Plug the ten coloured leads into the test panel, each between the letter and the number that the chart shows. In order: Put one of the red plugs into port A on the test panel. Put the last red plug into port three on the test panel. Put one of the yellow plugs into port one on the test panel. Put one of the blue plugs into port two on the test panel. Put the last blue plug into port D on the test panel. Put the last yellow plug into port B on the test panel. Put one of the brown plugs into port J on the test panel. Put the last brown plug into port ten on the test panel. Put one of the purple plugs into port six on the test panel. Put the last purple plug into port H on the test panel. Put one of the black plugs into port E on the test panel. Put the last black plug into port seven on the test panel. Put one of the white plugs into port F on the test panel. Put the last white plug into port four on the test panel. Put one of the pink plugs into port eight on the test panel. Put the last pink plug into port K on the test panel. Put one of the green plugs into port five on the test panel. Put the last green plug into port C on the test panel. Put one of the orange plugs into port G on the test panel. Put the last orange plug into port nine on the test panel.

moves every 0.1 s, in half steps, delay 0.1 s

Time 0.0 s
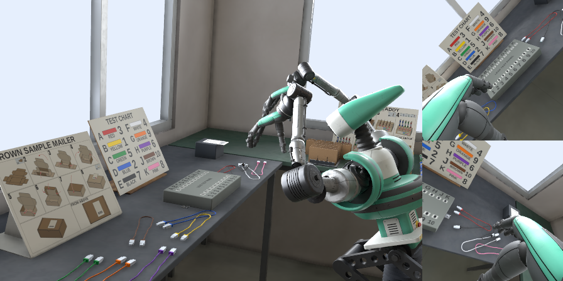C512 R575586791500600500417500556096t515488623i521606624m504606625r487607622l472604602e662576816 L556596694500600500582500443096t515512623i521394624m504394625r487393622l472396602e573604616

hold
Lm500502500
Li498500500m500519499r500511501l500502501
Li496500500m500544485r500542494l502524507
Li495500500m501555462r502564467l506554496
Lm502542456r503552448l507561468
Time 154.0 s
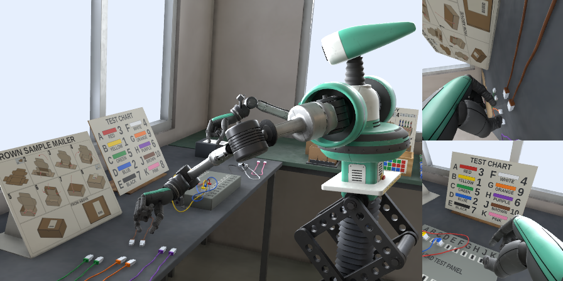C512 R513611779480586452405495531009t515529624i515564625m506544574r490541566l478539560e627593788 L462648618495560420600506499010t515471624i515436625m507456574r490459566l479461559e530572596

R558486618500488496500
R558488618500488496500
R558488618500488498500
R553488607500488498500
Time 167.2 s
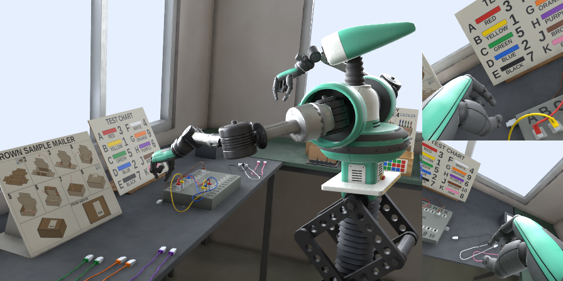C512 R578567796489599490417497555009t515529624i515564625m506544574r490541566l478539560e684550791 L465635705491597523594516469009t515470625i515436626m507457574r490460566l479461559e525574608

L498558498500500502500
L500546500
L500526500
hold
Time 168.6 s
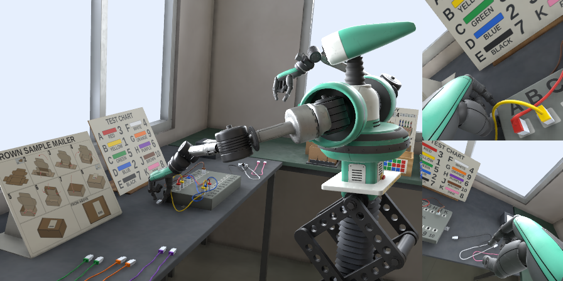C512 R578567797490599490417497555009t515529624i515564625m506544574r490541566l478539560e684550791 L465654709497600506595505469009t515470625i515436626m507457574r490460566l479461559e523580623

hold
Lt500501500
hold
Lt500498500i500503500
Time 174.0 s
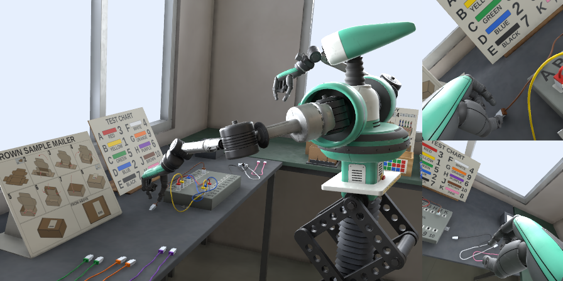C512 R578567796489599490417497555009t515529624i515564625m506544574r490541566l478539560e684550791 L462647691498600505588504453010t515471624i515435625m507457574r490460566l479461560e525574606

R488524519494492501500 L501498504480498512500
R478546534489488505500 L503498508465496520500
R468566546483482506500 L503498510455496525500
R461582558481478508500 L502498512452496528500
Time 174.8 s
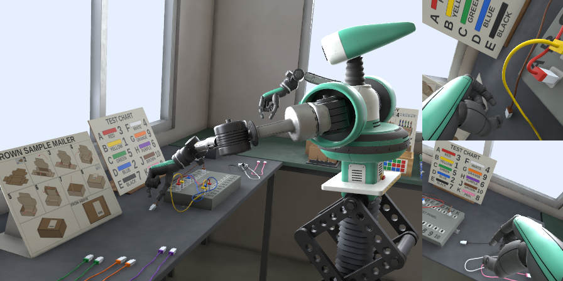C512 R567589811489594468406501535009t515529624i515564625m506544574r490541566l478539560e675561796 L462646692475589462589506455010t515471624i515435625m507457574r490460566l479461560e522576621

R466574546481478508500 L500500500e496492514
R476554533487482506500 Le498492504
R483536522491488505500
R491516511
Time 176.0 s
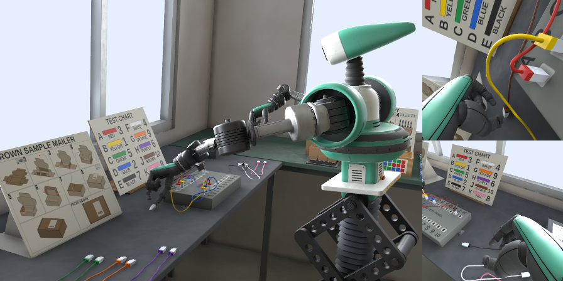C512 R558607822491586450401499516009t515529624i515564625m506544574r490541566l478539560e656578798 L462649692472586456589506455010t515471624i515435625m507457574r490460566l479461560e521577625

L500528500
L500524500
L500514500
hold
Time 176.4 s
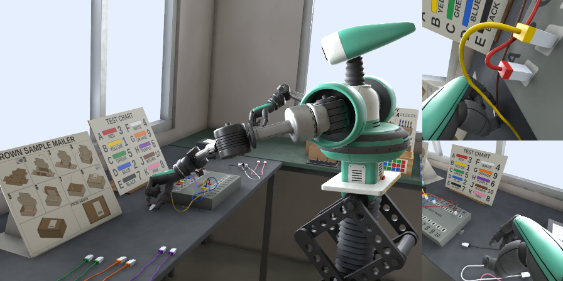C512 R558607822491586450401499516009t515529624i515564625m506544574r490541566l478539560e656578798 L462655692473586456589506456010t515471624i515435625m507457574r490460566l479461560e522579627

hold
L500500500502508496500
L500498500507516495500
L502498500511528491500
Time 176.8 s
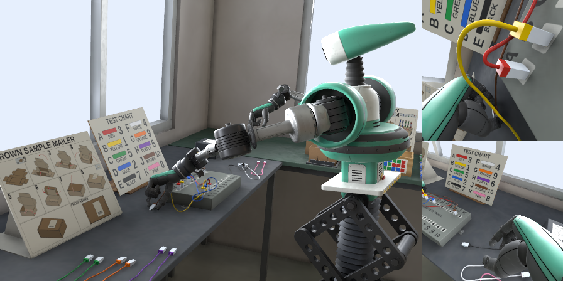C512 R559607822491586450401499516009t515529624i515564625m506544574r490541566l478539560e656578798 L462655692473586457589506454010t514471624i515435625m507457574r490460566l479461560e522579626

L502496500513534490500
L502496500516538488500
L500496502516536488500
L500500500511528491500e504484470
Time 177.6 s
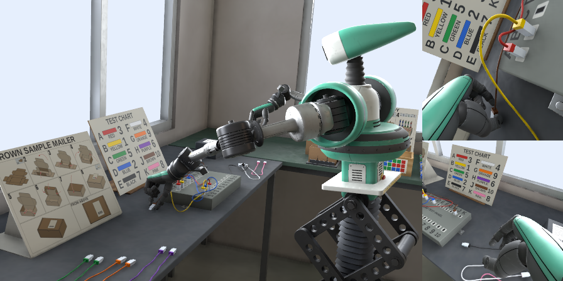C512 R559607822491586450401499516009t515529624i515564625m506544574r490541566l478539560e656578798 L462655694472594481567505426010t515471624i515435625m507457574r490460566l479461560e523575613

hold
L500488500t501499500
L500474498
L500458500
L500454498
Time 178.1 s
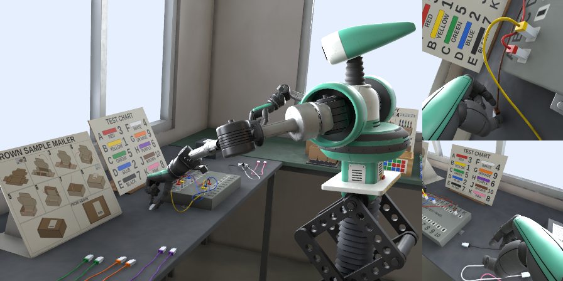C512 R558607822491586450401499516009t515529624i515564625m506544574r490541566l478539560e656578798 L462652694472594481567505426009t515470624i515435625m507457574r490460566l479461560e523574612

L502458500
L500468500
L502484500
L500494500
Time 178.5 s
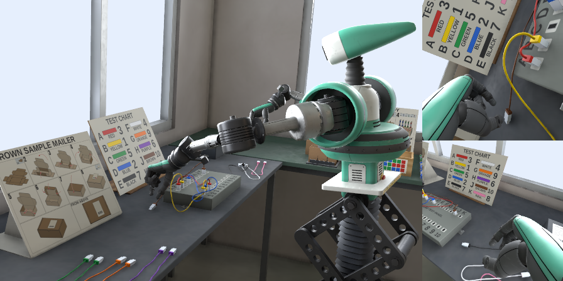C512 R559607822491586450401499516009t515529624i515564625m506544574r490541566l478539560e656578798 L462644694471594481567506426009t515470624i515435625m507457574r490460566l479461560e524571610

hold
hold
L500500500498492502500
L500502500495484505500
L500504502491474507500
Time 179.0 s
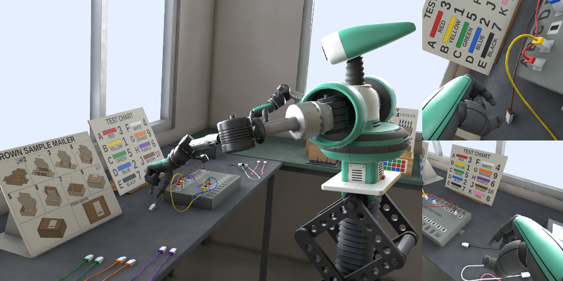C512 R558607822491586450401499516009t515529624i515564625m506544574r490541566l478539560e656578798 L462644693472594480568505427009t515470624i515435625m507457574r490460566l479461560e523571610

L498504502487466510500
L498506502487464510500e489508553
L498506502487466510500
L498502502489472509500
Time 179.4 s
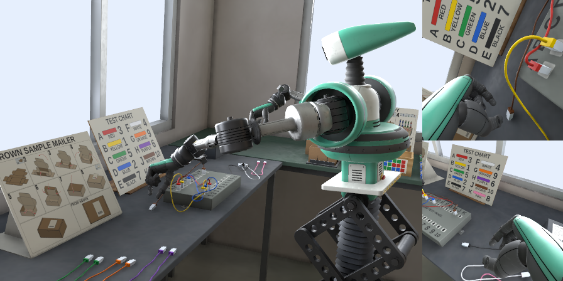C512 R559607822491586450401499516009t515529624i515564625m506544574r490541566l478539560e656578798 L462645693471591469580505440009t515470624i515435625m507457574r490460566l479461560e522573618

L500502502493480507500
L500500500496490503500
hold
hold
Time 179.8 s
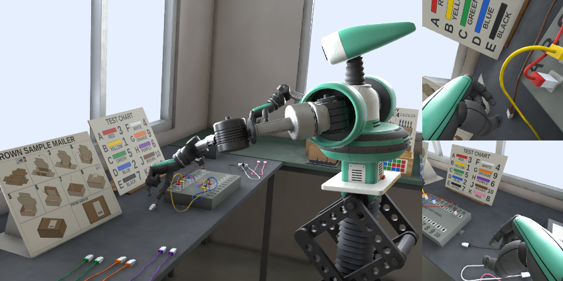C512 R558607822491586450401499516009t515529624i515564625m506544574r490541566l478539560e656578798 L462645693473587458589506455009t515470624i515435625m507457574r490460566l479461560e521575624

hold
L500514500
L500528498
L500536498
L500532498500498502500
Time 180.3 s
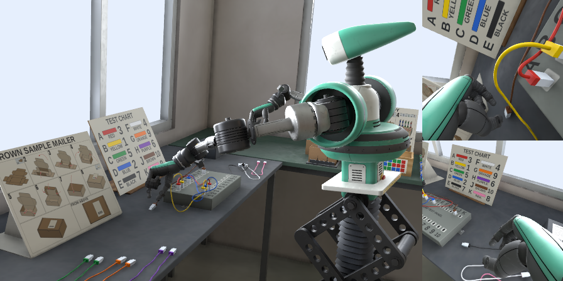C512 R559607822491586450401499516009t515529624i515564625m506544574r490541566l478539560e656578798 L462648693473587458589505455009t515470624i515435625m507457574r490460566l479461560e521576625

L500530500
L500526498
L500514500
hold
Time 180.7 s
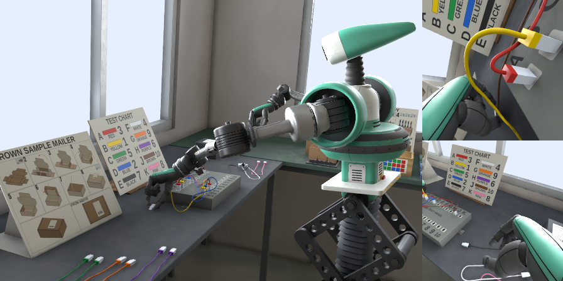C512 R558607822491586450401499516009t515529624i515564625m506544574r490541566l478539560e656578798 L462654693473586457589506456009t515470624i515435625m507457574r490460566l479461560e522579627

hold
L500500500502508496500t500501500
L500498500507516495500
L500496500511526491500
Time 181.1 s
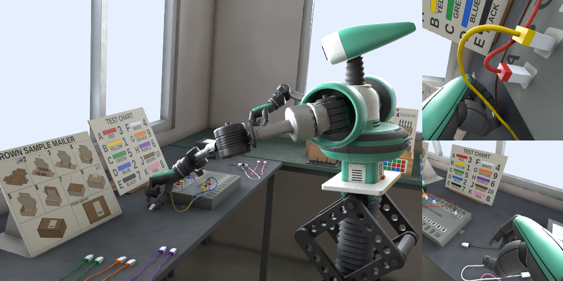C512 R559607822491586450401499516009t515529624i515564625m506544574r490541566l478539560e656578798 L462655693473587458589505454009t515470624i515435625m507457574r490460566l479461560e522579626

L502496500513534490500e500480452
L500496500516536488500
L500496500516534488500
L500496500513526492500
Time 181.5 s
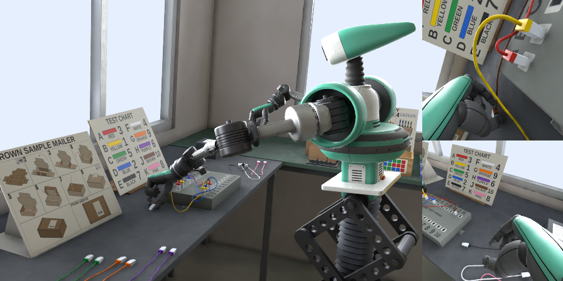C512 R559607822491586450401499516009t515529624i515564625m506544574r490541566l478539560e656578798 L462655694472592472577504437010t515471624i515435625m507457574r490460566l479461560e522576618

L500498500509518495500
hold
hold
L500500500
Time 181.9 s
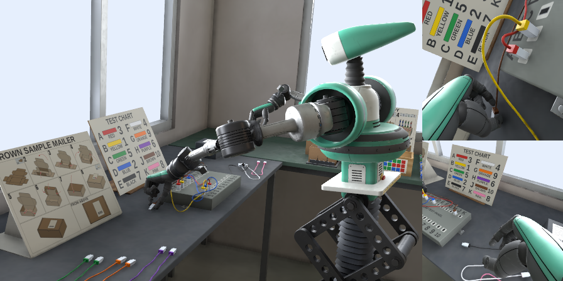C512 R559607822491586450401499516009t515529624i515564625m506544574r490541566l478539560e656578798 L462654694472594481568506427010t515471624i515435625m507457574r490460566l479461560e523575613

hold
L500498498
L500488500
L500474500
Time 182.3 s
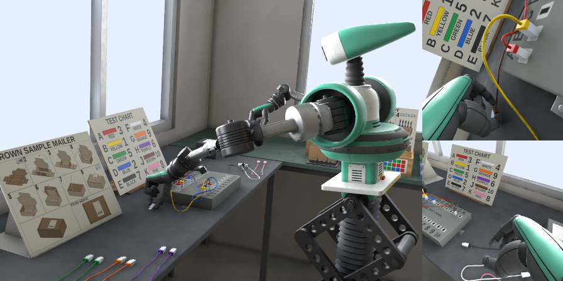C512 R558607822491586450401499516009t515529624i515564625m506544574r490541566l478539560e656578798 L462654694473594482568506427010t515471624i515435625m507457574r490460566l479461560e523575613

L502460500
L500454498
L500458500
L500470500
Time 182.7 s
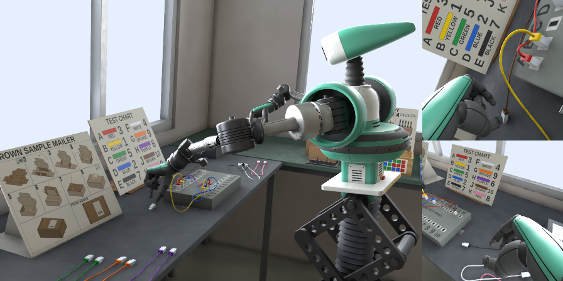C512 R559607822491586450401499516009t515529624i515564625m506544574r490541566l478539560e656578798 L462646694472594482568506427010t515471624i515435625m507457574r490460566l479461560e523572611

L502484500
L500494498
hold
hold
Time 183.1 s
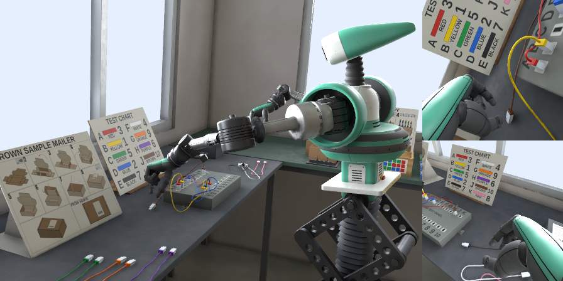C512 R559607822491586450401499516009t515529624i515564625m506544574r490541566l478539560e656578798 L462644694472594482568506427010t515471624i515435625m507457574r490460566l479461560e523571610

L500500500498494502500
L500502502494486503500
L500504502489476507500e492502533
L500506502489468511500
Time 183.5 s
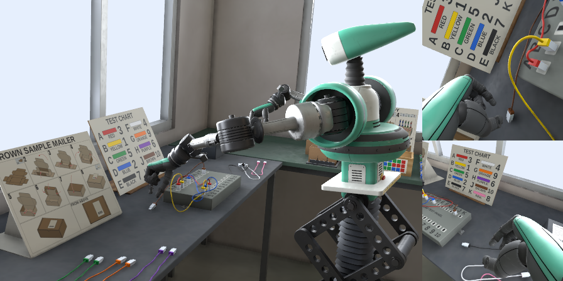C512 R559607822491586450401499516009t515529624i515564625m506544574r490541566l478539560e656578798 L462644694473593477573505432010t515471624i515435625m507457574r490460566l479461560e523571611

L500506502486466512500
L502508502487468510500
L500504502489476507500
L500500500493484505500
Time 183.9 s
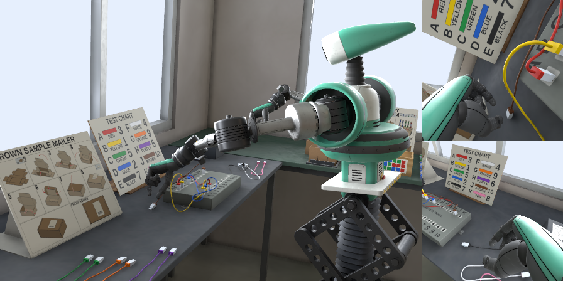C512 R559607822491586450401499516009t515529624i515564625m506544574r490541566l478539560e656578798 L462645694473589463586505449010t515471624i515435625m507457574r490460566l479461560e521573620

L500498500496492503500
L502500500498496502500
L500500498
hold
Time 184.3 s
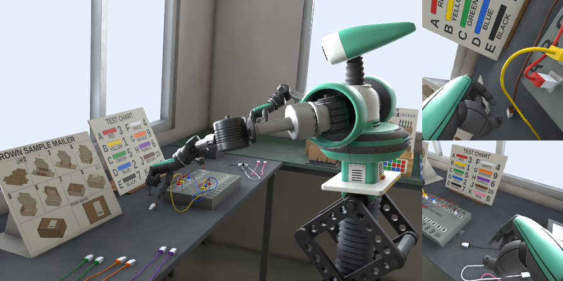C512 R558607822491586450401499516009t515529624i515564625m506544574r490541566l478539560e656578798 L462645694473587459589506454010t515471624i515435625m507457574r490460566l479461560e521574624

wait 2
L500514500
L498530500500498500500
L498536500
L500534500
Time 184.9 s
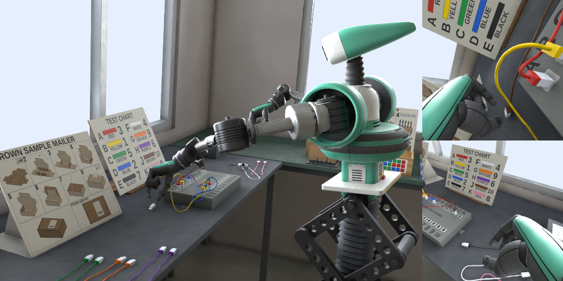C512 R559607822491586450401499516009t515529624i515564625m506544574r490541566l478539560e656578798 L461648693474587459589506454010t515471624i515435625m507457574r490460566l479461560e521575625

L500528500500500502500
L500526498
hold
L500506500
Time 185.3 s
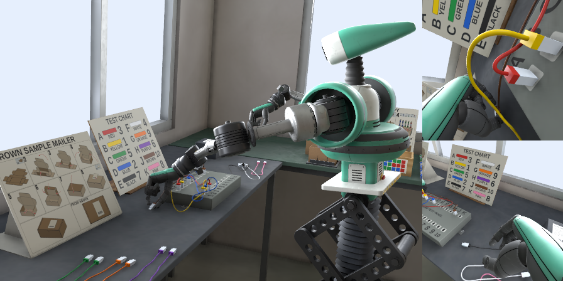C512 R558607822491586450401499516009t515529624i515564625m506544574r490541566l478539560e656578798 L461654693473587459589506455010t515471624i515435625m507457574r490460566l479461560e522578627

L500500500
Lt500499500
hold
L500500500502508498500
L500498500507516495500e497486477
L498496498509528491500
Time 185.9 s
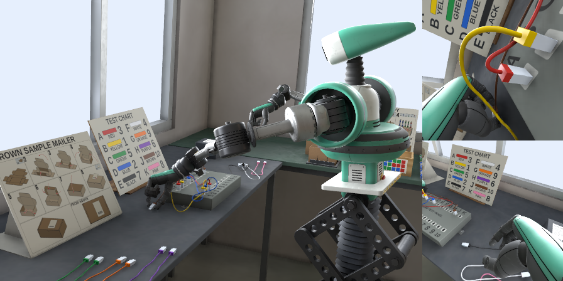C512 R559607822491586450401499516009t515529624i515564625m506544574r490541566l478539560e656578798 L461655693473587460588506453010t514470624i515435625m507457574r490460566l479461560e522578626

L498496498511536489500t501500500
L498496498513538490500
L498496500515536490500
L498498500511528491500
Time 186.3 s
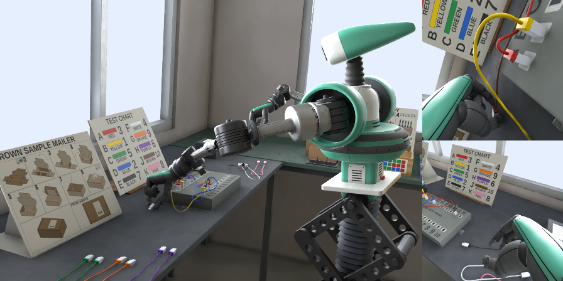C512 R558607822491586450401499516009t515529624i515564625m506544574r490541566l478539560e656578798 L461655694471592472576504435009t515470624i515435625m507457574r490460566l479461560e522575618

L498500500507520493500
hold
hold
hold
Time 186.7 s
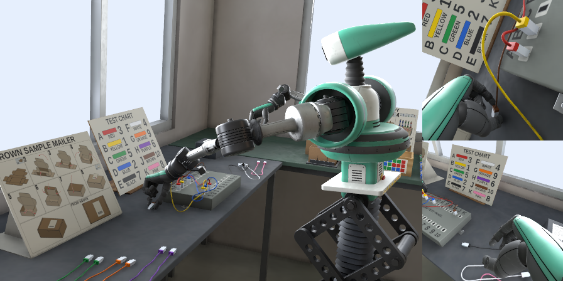C512 R558607822491586450401499516009t515529624i515564625m506544574r490541566l478539560e656578798 L461655694472594482566505425009t515470624i515435625m507457574r490460566l479461560e523574614

L498498498502510500500
L496498498502520498500
L496498498502524498500
L496500498502520498500
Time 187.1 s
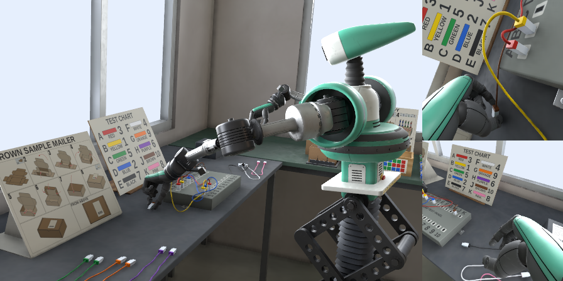C512 R559607822491586450401499516009t515529624i515564625m506544574r490541566l478539560e656578798 L460655694471595484560505421009t515470624i515435625m507457574r490460566l479461560e523573612

L498502498500512498500
hold
hold
hold
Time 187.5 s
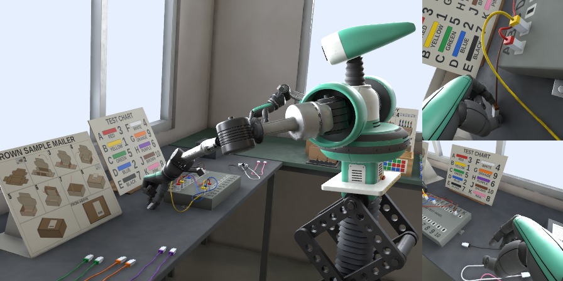C512 R559607822491586450401499516009t515529624i515564625m506544574r490541566l478539560e656578798 L460655694471595488553505415009t515470624i515435625m507457574r490460566l479461560e523572612

Lt500495500i500504500
hold
Lt500495500i501504500
Lt500495500i501505500
